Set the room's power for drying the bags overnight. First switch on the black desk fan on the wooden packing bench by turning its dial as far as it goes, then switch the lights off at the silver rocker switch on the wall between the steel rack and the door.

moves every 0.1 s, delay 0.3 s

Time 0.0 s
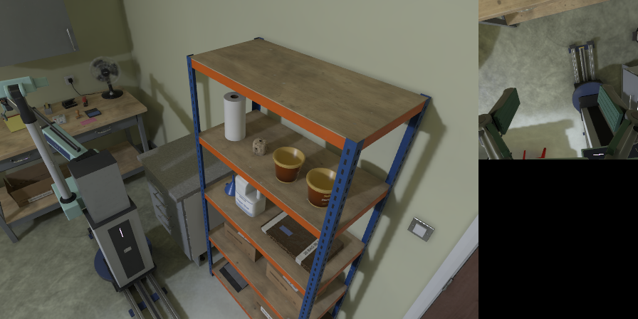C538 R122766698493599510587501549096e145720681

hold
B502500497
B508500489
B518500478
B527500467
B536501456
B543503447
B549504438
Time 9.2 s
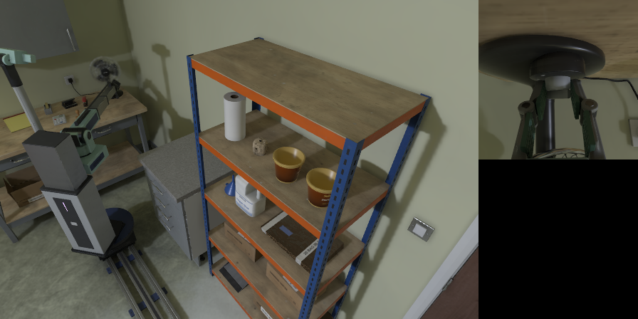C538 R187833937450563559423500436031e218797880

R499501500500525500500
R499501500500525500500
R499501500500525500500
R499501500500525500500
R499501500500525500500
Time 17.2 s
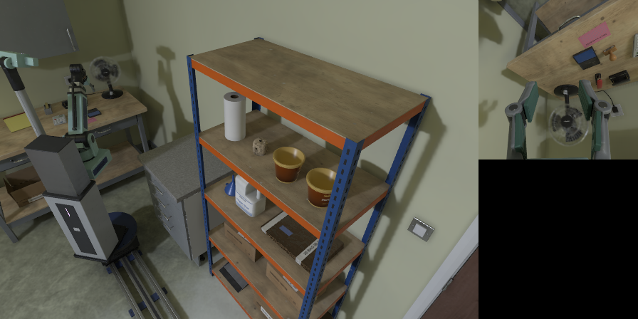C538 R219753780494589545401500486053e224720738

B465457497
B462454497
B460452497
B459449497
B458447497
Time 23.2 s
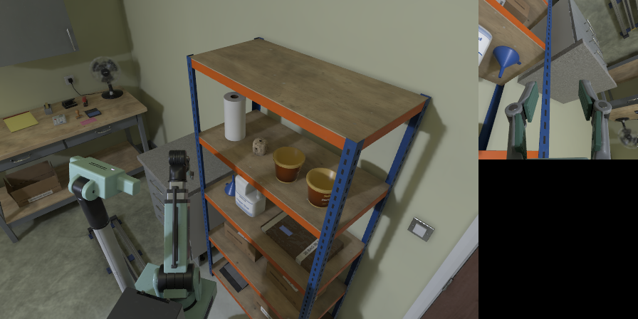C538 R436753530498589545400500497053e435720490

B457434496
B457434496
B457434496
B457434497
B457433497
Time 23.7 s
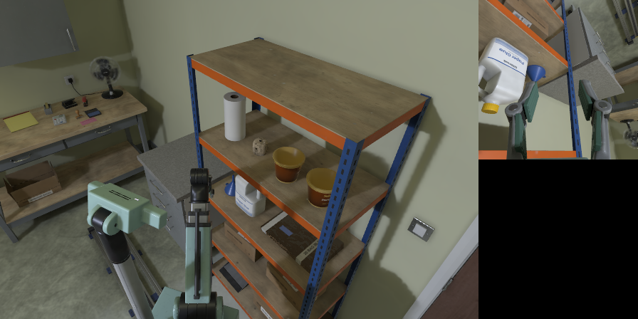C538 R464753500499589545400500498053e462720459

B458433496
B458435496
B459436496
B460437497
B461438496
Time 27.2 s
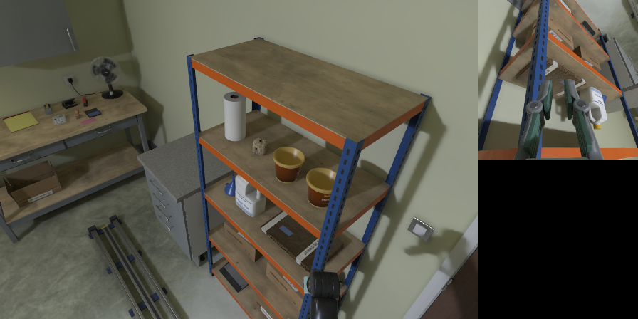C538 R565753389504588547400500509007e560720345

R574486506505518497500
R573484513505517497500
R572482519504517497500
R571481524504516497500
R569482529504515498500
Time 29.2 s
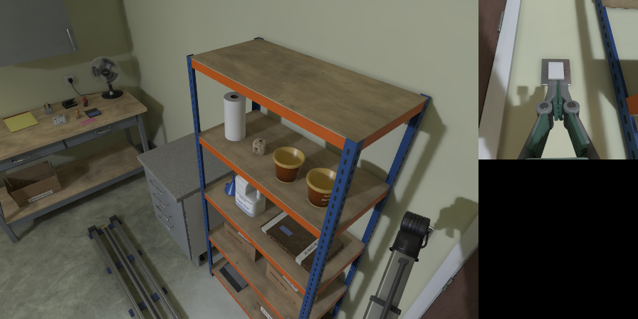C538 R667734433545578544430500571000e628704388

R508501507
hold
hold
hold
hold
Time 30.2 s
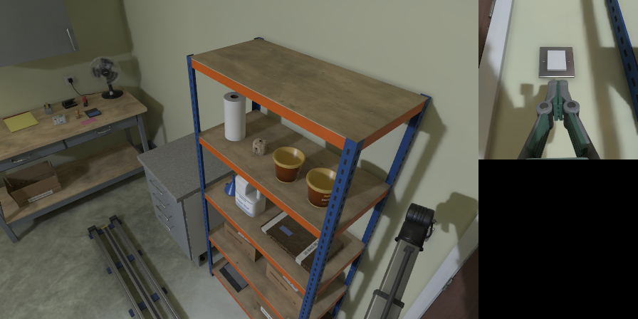C538 R675735441547577544431500573000e636704398

R518543516
R521541519
R524533520
R524524521
R523515520
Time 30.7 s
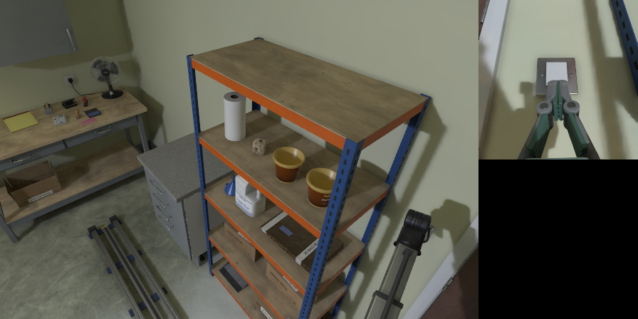C538 R680748445547577544431500573000e640714401

R520508517
R516504513
R512501509
R507500506
R504500503
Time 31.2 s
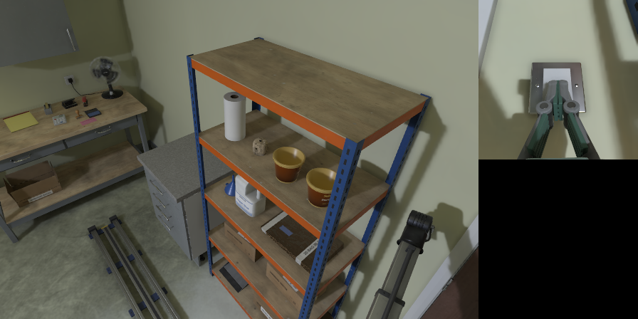C538 R689757453547577544431500573000e648722409

hold
hold
hold
R495499496
R485497488500500500540
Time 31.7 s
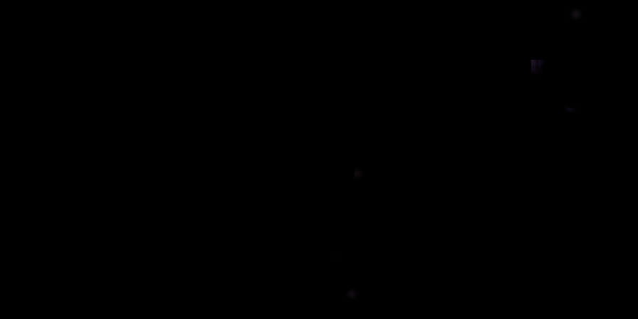C538 R691757455546577544431500573000e651722411

R471495476499501501540
R458492465498501502540
R450490459497500503540
R446489456496500505540
R445487455494500506540
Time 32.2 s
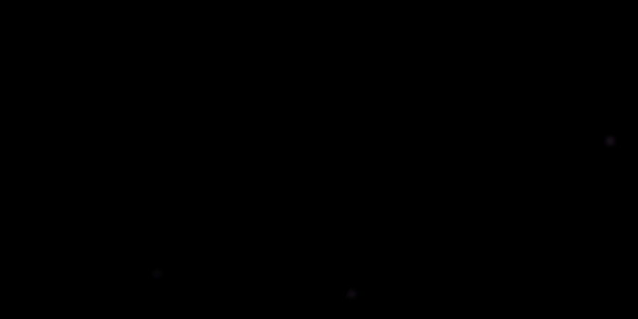C538 R686756450546577543432500573021e648722408

R446487455493500507535
R452488460493500507500
R458489465493500507500
R467491473494500507500
R475493480495500506500
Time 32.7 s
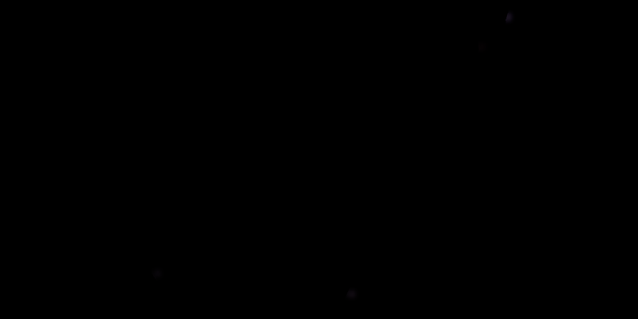C538 R664751433541583538432500573096e631716394

R485496488
R492498494
hold
hold
hold
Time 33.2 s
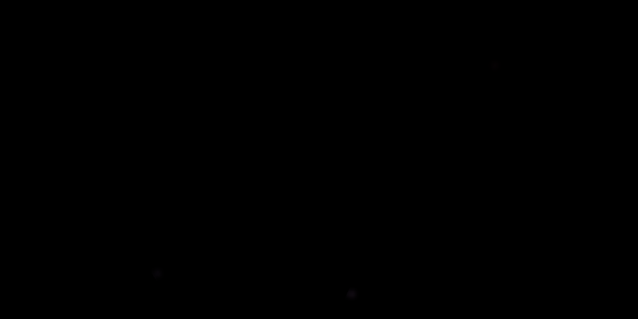C538 R653748424534588533432500573096e622711387

hold
hold
hold
hold
hold
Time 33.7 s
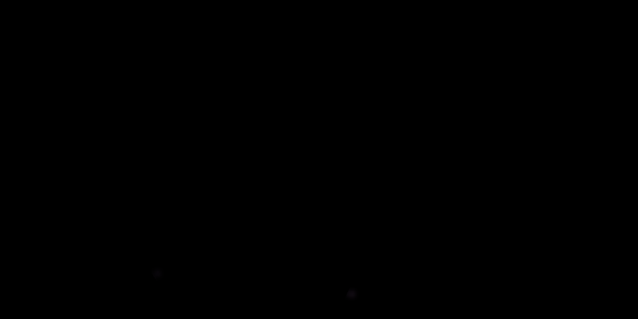C538 R652748423534588532432500573096e622710387

hold
hold
hold
hold
hold
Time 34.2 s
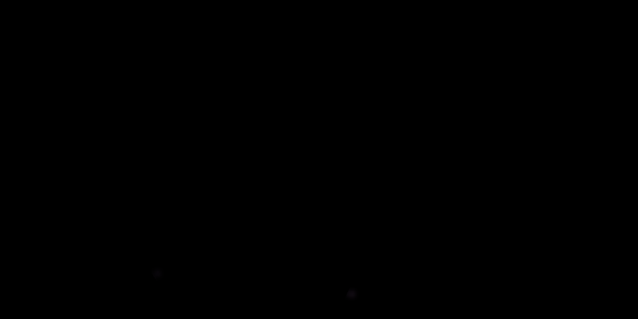C538 R652748423534588532432500573096e622710387

hold
hold
hold
hold
hold
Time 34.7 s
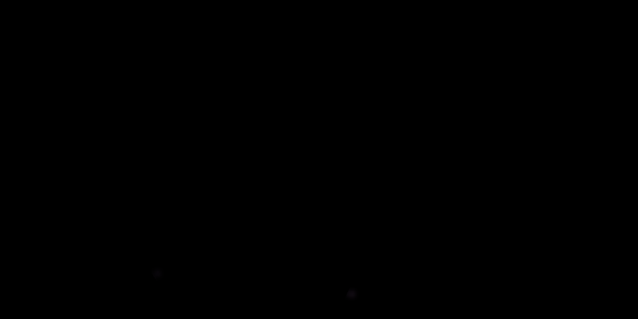C538 R652748423534588532432500573096e622710387

hold
hold
hold
hold
hold
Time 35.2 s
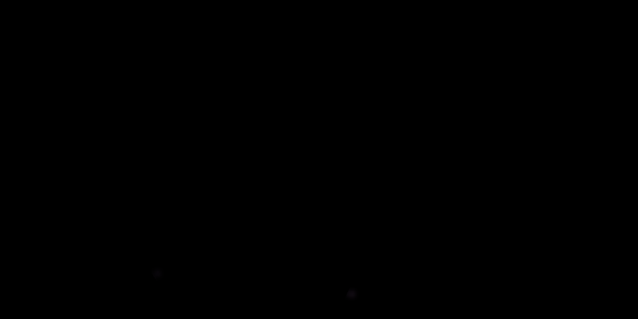C538 R652748423534588532432500573096e622710387

done
